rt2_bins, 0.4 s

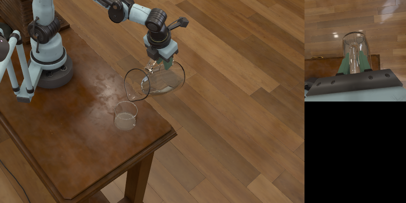R 399 -60 186, 23 26 -94, 77 -64 1, 25. Camera 323 -858 947, 5 64 -77, 99 6 12

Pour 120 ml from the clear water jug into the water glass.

0 129 128 126 130 127 127 255
